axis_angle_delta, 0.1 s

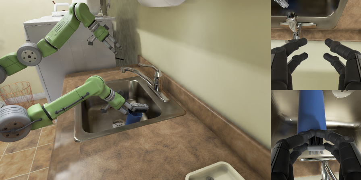R 758 44 898, 61 17 -77, -22 98 4, 0, tips 19 -8 142, 18 5 140, -18 24 146, -18 -24 146. L 763 251 1177, 64 -1 -77, 1 100 0, 36, tips 18 26 147, 18 -26 147, -18 -26 146, -18 26 147. Camera 589 -618 1386, 27 84 -48, 95 -32 -3

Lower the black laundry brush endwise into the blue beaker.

right position: 0.0 0.0 0.0; rotation: 0.18 -0.98 0.08 0.1; thumb: 0.0 0.1 -0.1; index: 0.0 -0.4 -0.1; middle: 0.0 -2.3 -0.8; ring: 0.0 2.3 -0.8
left position: 0.0 0.0 0.0; gripper: 3.6; thumb: 0.0 0.0 0.0; index: 0.0 0.0 0.0; middle: 0.0 0.0 0.0; ring: 0.0 0.1 0.0
